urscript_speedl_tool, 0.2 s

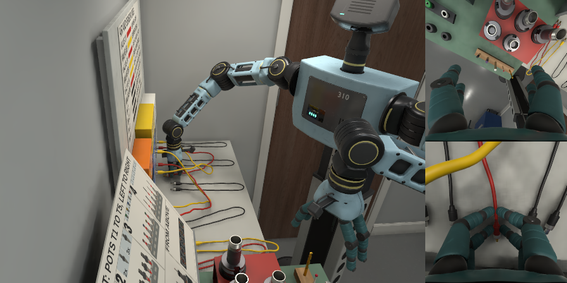R -123 828 1157, 4 100 1, 23 0 -97, 1, tips 19 -10 130, 19 8 129, -19 13 131, -19 -11 130. L 256 471 459, 0 100 0, -60 0 80, 112, tips 19 66 131, 19 -66 131, -19 -66 131, -19 66 131. Base. Camera 1646, 3 49 87, 100 -5 0

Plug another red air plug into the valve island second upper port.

speedl(in_tool([0.006, -0.002, -0.038, 0.00, 0.00, 0.00]), a=5) # right
rq_move(255) # right
set_thumb([0.000, 0.000, 0.000]) # right
set_index([0.000, 0.000, 0.000]) # right
set_middle([0.000, 0.000, 0.000]) # right
set_ring([0.000, 0.000, 0.000]) # right
speedl(in_tool([-0.002, 0.001, -0.001, 0.00, 0.00, 0.00]), a=5) # left
rq_move(0) # left
set_thumb([0.000, 0.000, 0.000]) # left
set_index([0.000, 0.000, 0.000]) # left
set_middle([0.000, 0.000, 0.000]) # left
set_ring([0.000, 0.000, 0.000]) # left
set_base([0.000, 0.000, 0.00])
